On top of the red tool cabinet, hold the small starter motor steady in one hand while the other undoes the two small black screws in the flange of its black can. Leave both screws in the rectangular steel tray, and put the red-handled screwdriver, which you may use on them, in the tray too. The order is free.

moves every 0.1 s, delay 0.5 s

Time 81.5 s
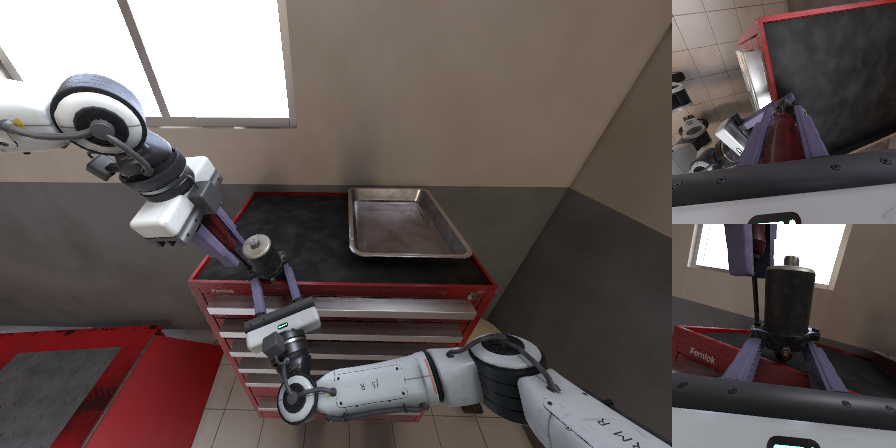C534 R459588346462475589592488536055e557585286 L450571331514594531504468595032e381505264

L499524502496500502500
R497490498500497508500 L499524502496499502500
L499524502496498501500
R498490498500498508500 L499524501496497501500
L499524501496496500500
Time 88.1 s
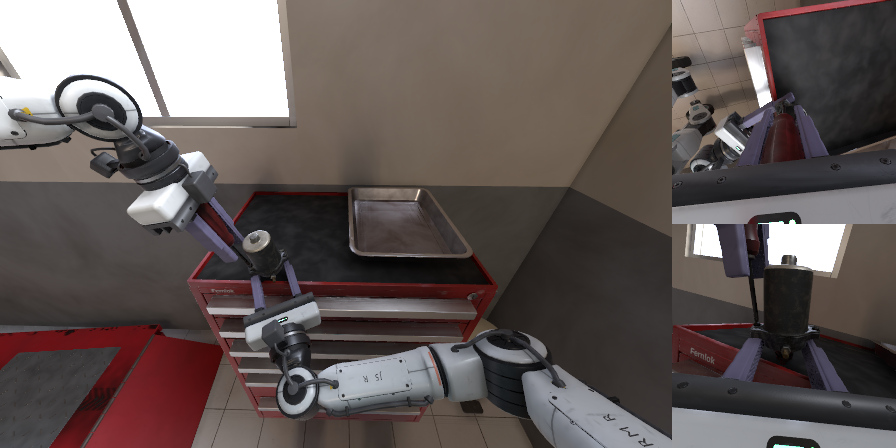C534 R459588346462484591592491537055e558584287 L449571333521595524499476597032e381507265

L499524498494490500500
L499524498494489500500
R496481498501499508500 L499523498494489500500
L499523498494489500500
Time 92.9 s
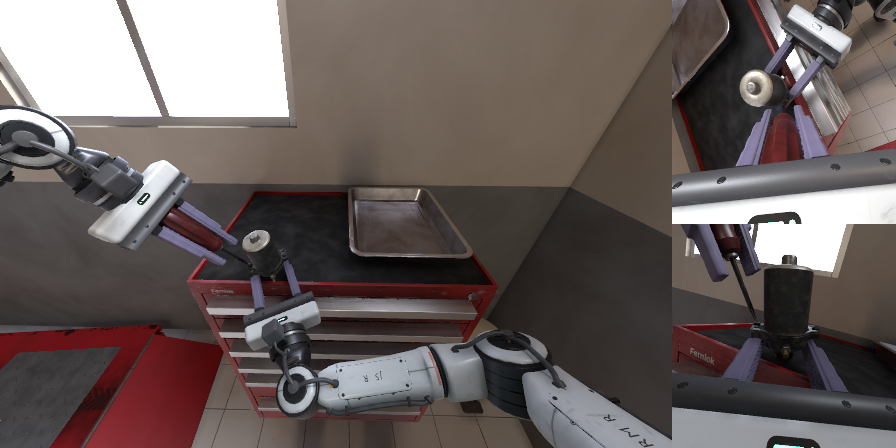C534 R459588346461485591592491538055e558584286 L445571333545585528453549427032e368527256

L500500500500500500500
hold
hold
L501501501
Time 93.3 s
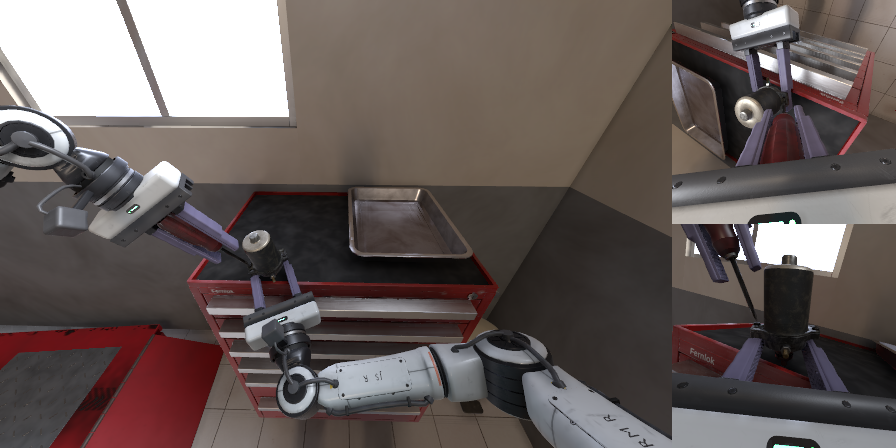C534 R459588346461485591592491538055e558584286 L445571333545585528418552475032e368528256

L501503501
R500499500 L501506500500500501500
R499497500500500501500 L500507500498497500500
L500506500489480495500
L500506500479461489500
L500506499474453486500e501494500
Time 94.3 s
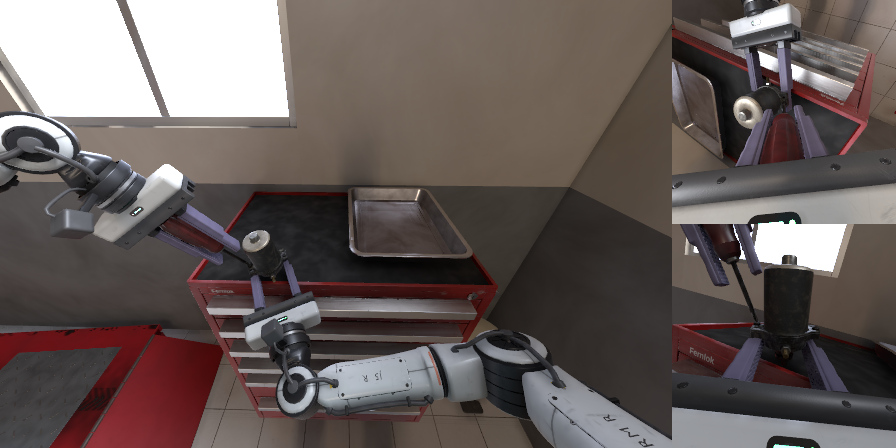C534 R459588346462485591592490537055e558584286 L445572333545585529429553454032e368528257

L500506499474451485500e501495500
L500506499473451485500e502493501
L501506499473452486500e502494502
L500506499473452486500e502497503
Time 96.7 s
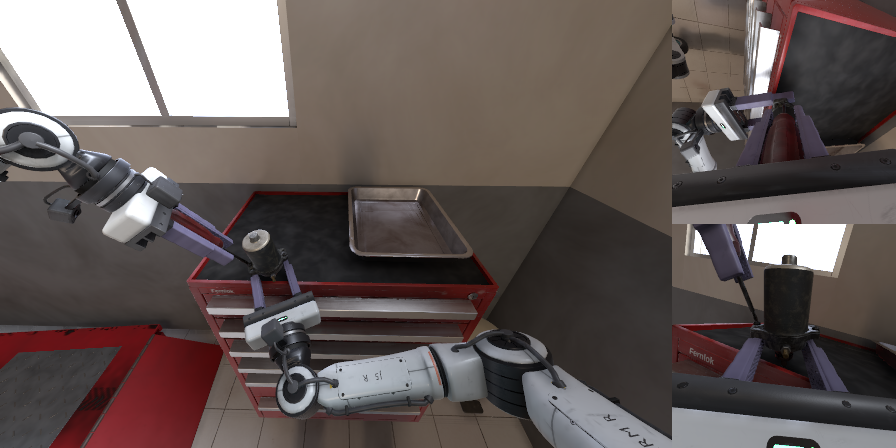C534 R459588346462485591592491537055e558584286 L445572333545585528465487593032e369519254

L499499499521539513500
L499499500523543514500
L500499500523544515500e500501501
L500500500523544515500
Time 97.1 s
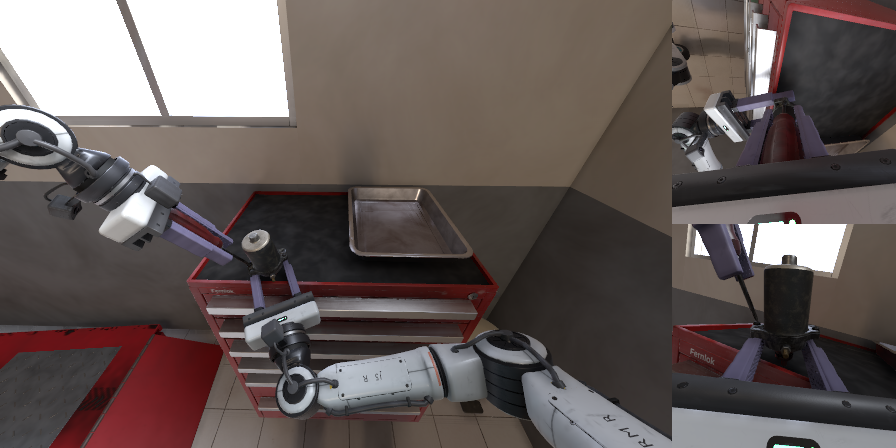C534 R458588346461485591592491538055e558584286 L445571332545585528478480595032e369519254

L500500500523544515500
L500500500523544514500
L500499500523544514500
L500500500524544514500e500502500
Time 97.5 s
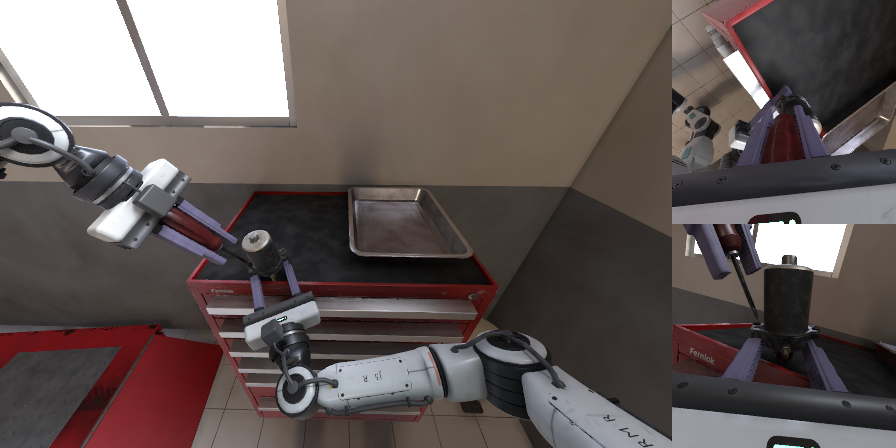C534 R458588346462485591592491537055e558584286 L445571332545585528542453577032e369521255

L500500500523544515500
L500499500523544515500
L500500501523544514500
L500500500523545514500
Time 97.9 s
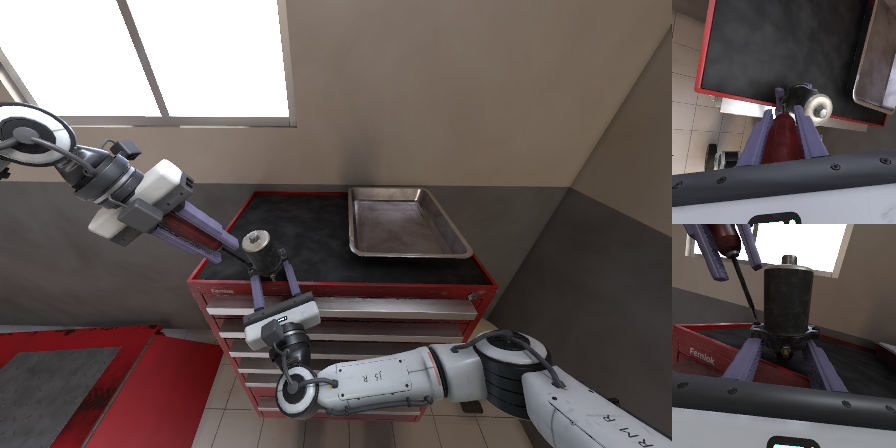C534 R458588346462485591592491537055e558584286 L445571332544585528586450514032e369523255

L500500500523544515500e500501501
L500500500523544515500
L500500500523544515500
L500500501523544514500
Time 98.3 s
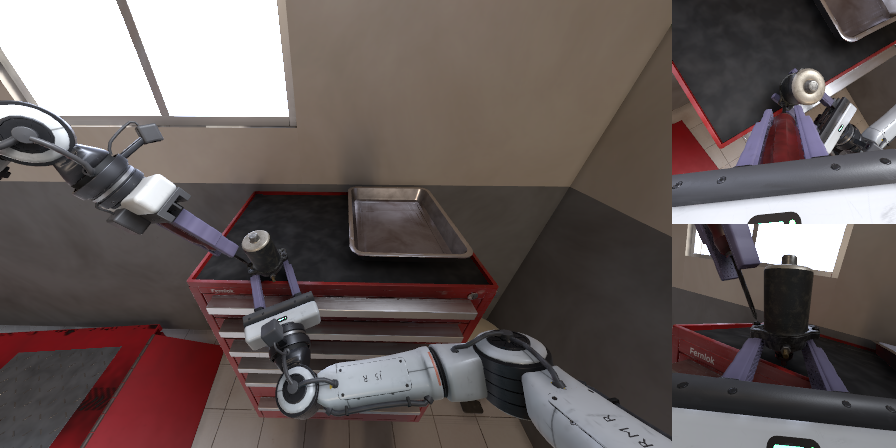C534 R458588346462485591592491537055e558584286 L445571332544585528579478443032e368524256

L500500500523544514500e500501500
L500500500523544515500
L500499500523544515500
L500500500523545515500
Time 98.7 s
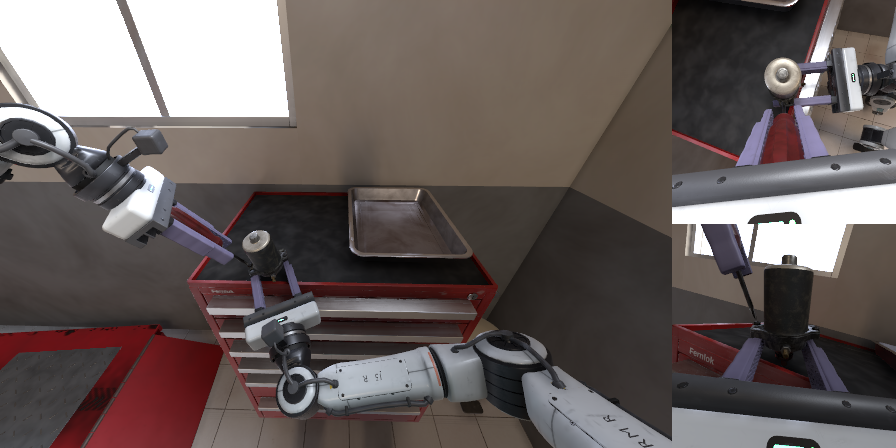C534 R459588346462485591592491537055e558584286 L445571332544585528525519405032e368526256

L500500500523545515500
L500500501523544514500e500501500
L500501501521541513500
L500502501513525509500
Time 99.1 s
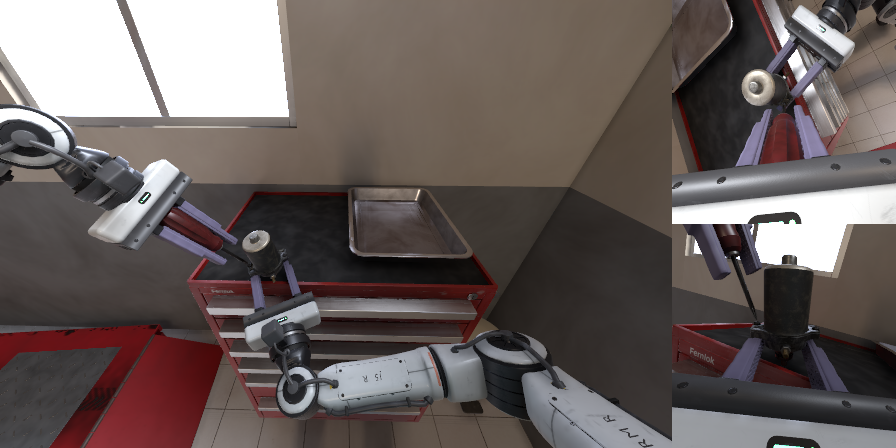C534 R459588346462485591592491537055e558584286 L445571332544585529457548424032e368527256

L500503501505509504500
R499498500500499501500 L501506500
R499496499500499502500 L500508500497496500500
R498495499 L500507500488479494500
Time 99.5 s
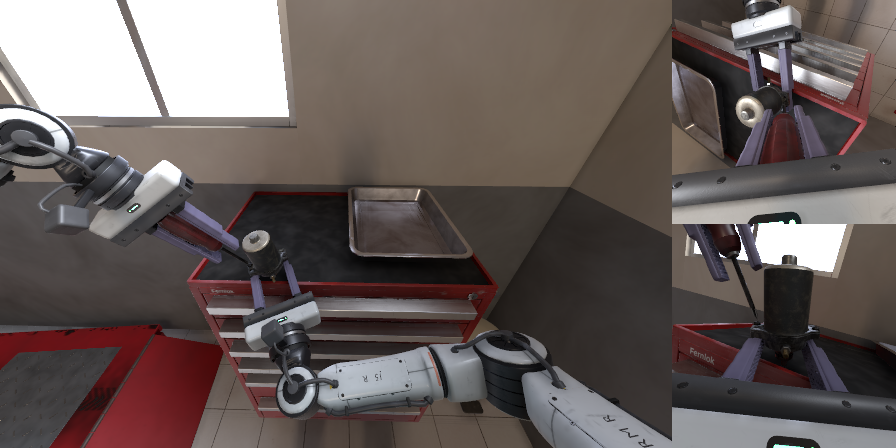C534 R459588346462485591592491537055e558584286 L445571333545585528414550486032e368528257

L500507500479461489500
L500507500475453486500e501494500
L500507500474451486500
L500507500473451486500
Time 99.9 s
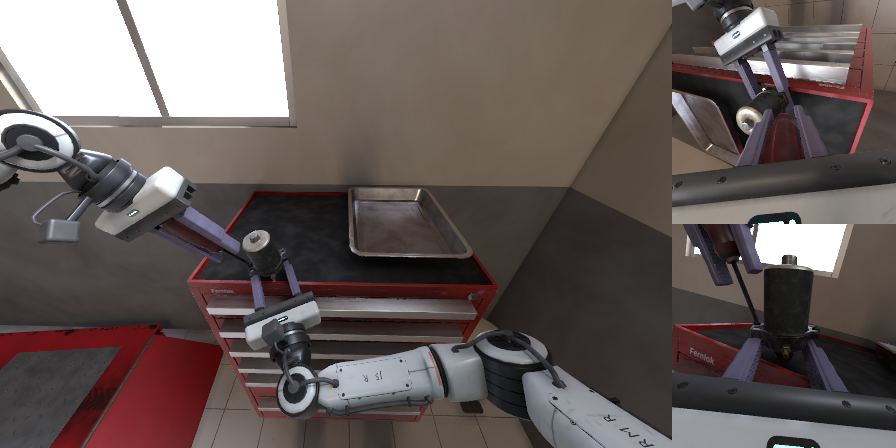C534 R459588346461485591592491538055e558584286 L445572333544585529413548493032e368529257

L500507500473451485500
L500507499474451485500
L500507499474451486500
L500507499473451486500e502494502
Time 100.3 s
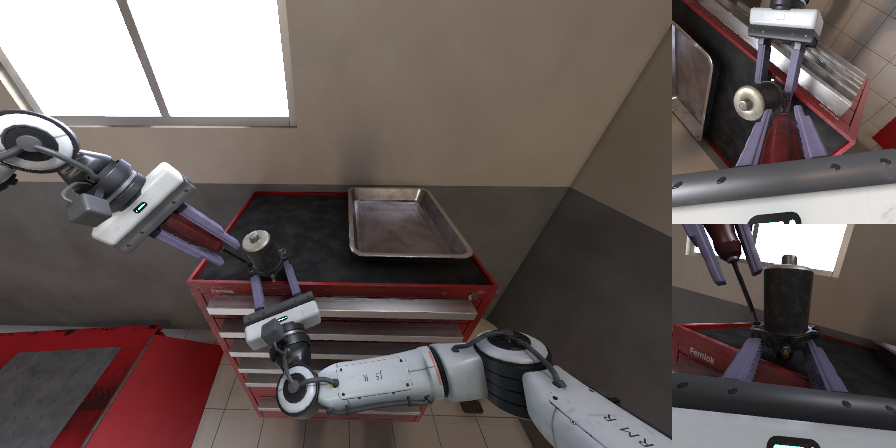C534 R458588346461485591592490538055e558584286 L445572333544585529450550430032e368527256

L500507499473451485500e502493501
L500507499473451485500
L500507499473451486500
L501507499473451486500
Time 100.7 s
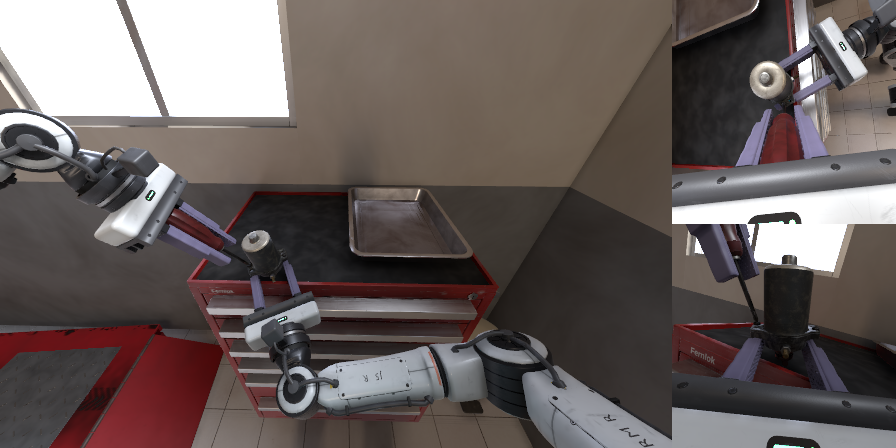C534 R458588346461485591592490538055e558584286 L445572333544585529523520405032e368527256

L501507498473451486500
R499495500 L501507498474451485500e502495501
L501507498474452485500e502493500
L501507498473452485500e502494501
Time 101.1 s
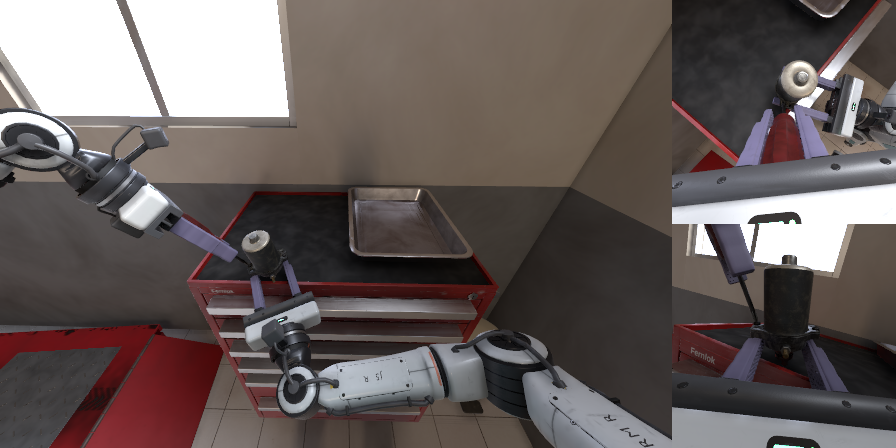C534 R458588346461485591592491538055e558584286 L445572333544585528581476446032e369525256

L501507499473451485500e503493502
L501507499473451485500
L501506499473452485500
L501506499473452485500
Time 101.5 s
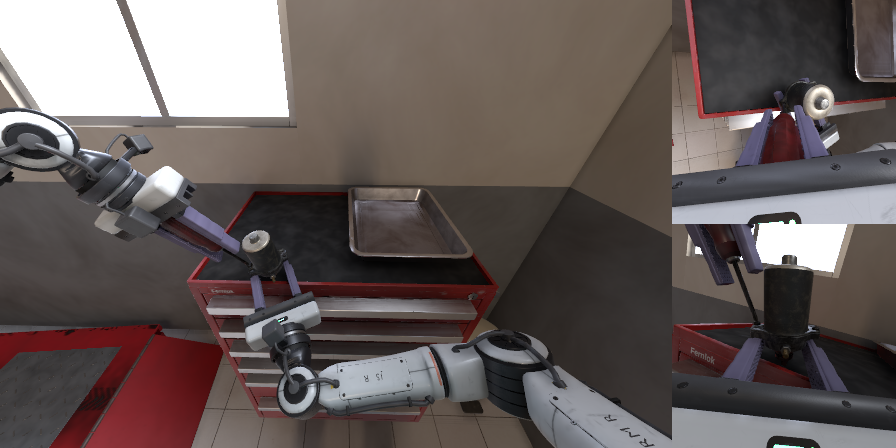C534 R459588346461485591592491538055e559584286 L445572333544585529583449524032e369523255

R498495499501500502500 L501506499475454487500
L501506498484471492500
L501506499493490497500
L501506499497498500500
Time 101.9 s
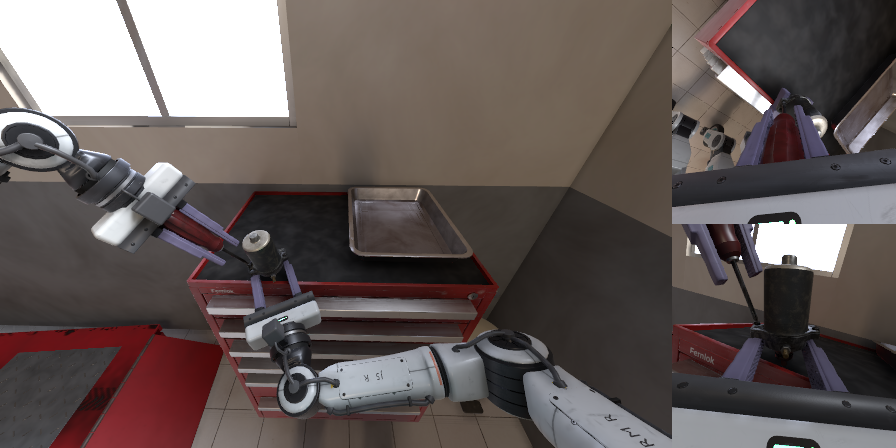C534 R459588346461485591592491538055e559584286 L445572333545585529528457586032e369521255

hold
hold
R499498500500500501500 L501502499499500500500
R500501500499500500500 L500498499500502500500
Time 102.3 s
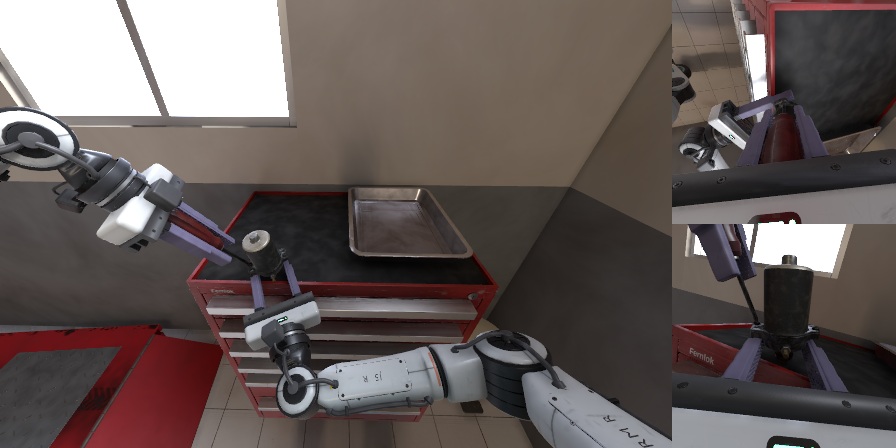C534 R459588346462484591592491537055e558584286 L445572333544585528483477596032e369520254

L500496499504508502500
L501496499509517505500
L500497499516530510500e499500499
L500499500522541513500
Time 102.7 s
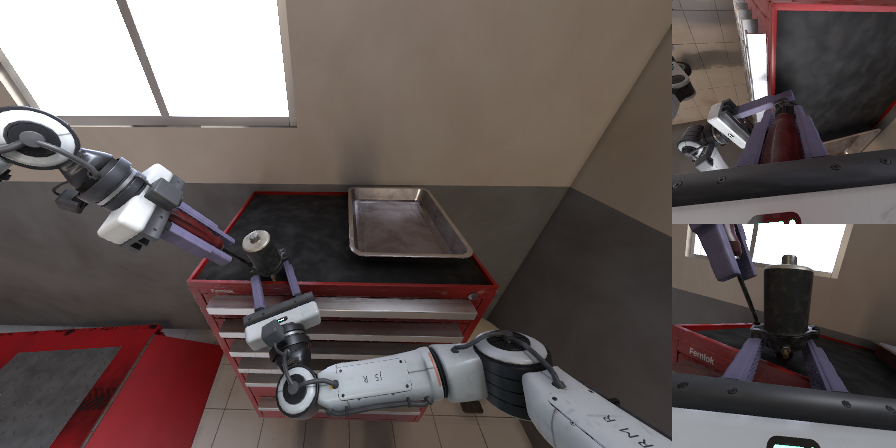C534 R459588346462484591592491537055e558584286 L445572333544585528482478596032e369520255

L500499500524545515500
L500500500524545515500
L500500499524546515500
L500500499524546515500e500502500
